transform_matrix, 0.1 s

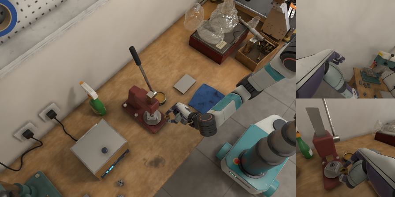R 338 -477 103, 49 -47 -74, -70 -72 0, 5, tips 16 29 121, 15 66 123, 7 32 70, -8 28 64, -17 31 56. L 555 45 569, 27 -79 -55, -95 -33 0, 93, tips 15 10 122, 21 -103 119, 4 -105 123, -13 -106 119, -28 -101 98. Camera 704 -204 1136, -32 -35 -88, -68 73 -4
right matrix: 0.529 -0.695 0.486 0.338 -0.516 -0.719 -0.465 -0.477 0.673 -0.005 -0.740 0.103; gripper: 0.005; thumb: 0.016 0.029 0.121; index: 0.015 0.066 0.123; middle: 0.007 0.032 0.070; ring: -0.008 0.028 0.064; little: -0.017 0.031 0.056
left matrix: 0.178 -0.945 0.273 0.555 -0.522 -0.326 -0.788 0.045 0.834 -0.002 -0.552 0.569; gripper: 0.093; thumb: 0.015 0.010 0.122; index: 0.021 -0.103 0.119; middle: 0.004 -0.105 0.123; ring: -0.013 -0.106 0.119; little: -0.028 -0.101 0.098

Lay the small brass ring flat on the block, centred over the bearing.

right matrix: 0.519 -0.710 0.475 0.337 -0.528 -0.704 -0.475 -0.479 0.671 -0.004 -0.741 0.104; gripper: 0.000; thumb: 0.017 0.039 0.118; index: 0.017 0.055 0.121; middle: 0.007 0.033 0.070; ring: -0.008 0.029 0.063
left matrix: 0.178 -0.946 0.273 0.555 -0.522 -0.326 -0.788 0.045 0.834 -0.002 -0.552 0.569
